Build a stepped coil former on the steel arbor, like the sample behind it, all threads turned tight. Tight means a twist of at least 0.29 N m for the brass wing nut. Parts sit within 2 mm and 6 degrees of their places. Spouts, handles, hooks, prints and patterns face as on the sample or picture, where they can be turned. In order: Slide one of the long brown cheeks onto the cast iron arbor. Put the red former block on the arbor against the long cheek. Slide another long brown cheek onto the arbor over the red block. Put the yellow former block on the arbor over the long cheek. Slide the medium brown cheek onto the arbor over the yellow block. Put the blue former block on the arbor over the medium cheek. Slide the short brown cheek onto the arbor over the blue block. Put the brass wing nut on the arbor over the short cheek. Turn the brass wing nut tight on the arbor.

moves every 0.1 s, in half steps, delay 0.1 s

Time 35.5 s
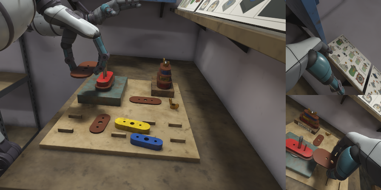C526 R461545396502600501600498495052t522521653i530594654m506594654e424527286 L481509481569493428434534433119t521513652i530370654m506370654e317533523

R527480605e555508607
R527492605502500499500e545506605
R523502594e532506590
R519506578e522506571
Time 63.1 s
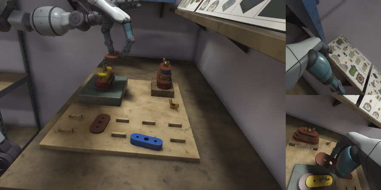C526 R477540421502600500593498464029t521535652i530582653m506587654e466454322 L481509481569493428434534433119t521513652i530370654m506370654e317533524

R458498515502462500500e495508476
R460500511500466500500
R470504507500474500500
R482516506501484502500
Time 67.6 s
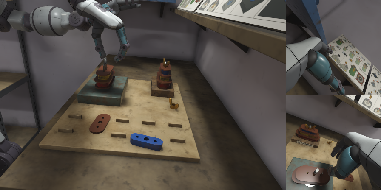C526 R478543409507599509593497463033t522533652i530585654m505588654e462460304 L481509481569493428434534433119t521513652i530370654m506370654e317533524

R544502420510536494500i500505501e478514435
R545498422510536494500i500502500e476512437
R545502422510536494500e475512441
R543508422510534494500e474514445
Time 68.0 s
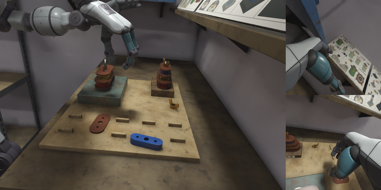C526 R487543392513598514580498440043t522526654i530590655m505590654e457462290 L481509481569493428434534433119t521513652i530370654m506370654e317533523

R543512424510534494500e475516449
R540522427510536494500e475522457
R537532431510536494500e476530463
R536542436510536492500e478534470
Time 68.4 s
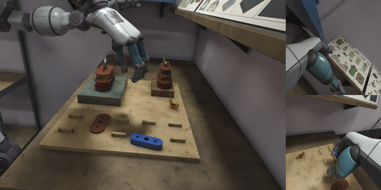C526 R496547377521596517562500421044t522526654i530590655m505590654e451467281 L481509481569493428434534433119t521513652i530370654m506370654e317533523

R533552440510534492500e479540477
R532558442510534494500e479544483
R532562444510534494500e481544485
R528564451508532494500e483544492
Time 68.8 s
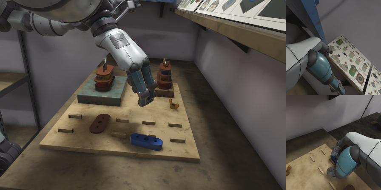C526 R503559365530594518540504409044t522526654i530590655m505590654e447475276 L481509481569493428434534433119t521513652i530370654m506370654e317533523

R522562460505526495500e486540497
R514550477503516497500e492530500
R505538489502506499500e495520503
R500520498500502498500
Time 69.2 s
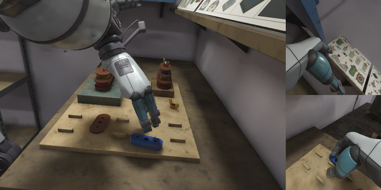C526 R507570359534593516529506404044t522526654i530590655m505590654e445482276 L481510481569493428434534433119t521513652i530370654m506370654e317533523

hold
hold
hold
R502510500
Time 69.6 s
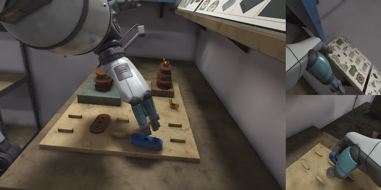C526 R507571359535592516528506404044t522526654i530590655m505590654e445483276 L481509481569493428434534433119t521513652i530370654m506370654e317533523

R503520503
R501524502
R502518500
R500510500
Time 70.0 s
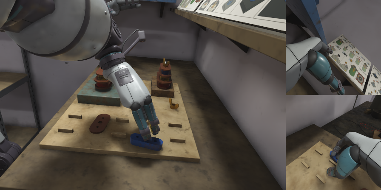C526 R507575359535592516528506404044t522526654i530590655m505590654e445485277 L481509481569493428434534433119t521513652i530370654m506370654e317533523

R500504500
hold
hold
hold
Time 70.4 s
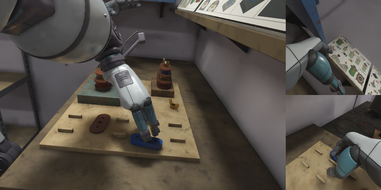C526 R507575359535592516528506404043t522526654i530590655m506590654e445485277 L481509481569493428434534433119t521513652i530370654m506370654e317533523

R500504500m500501501
hold
R494504499
R488504499m500502501
R480504499
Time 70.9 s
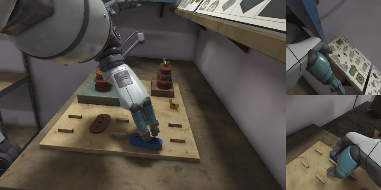C526 R506575359535592516528506404044t522526654i530590655m506590654e444486277 L481510481569493428434534433119t521513652i530370654m506370654e317533523

R474504498
R472504497501500502500
R474504498
Rm499501501
